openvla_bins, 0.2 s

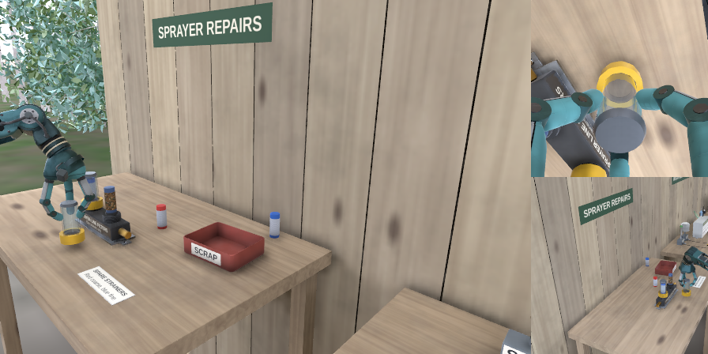R -498 90 961, -2 97 25, -99 -5 9, 34, tips 0 -25 151, 22 13 151, -21 12 151. Base. Camera 452, 2 -96 -27

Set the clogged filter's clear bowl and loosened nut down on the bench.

127 144 132 128 129 129 33 128 128 128 128 128 128 128 128 128 128 128 128
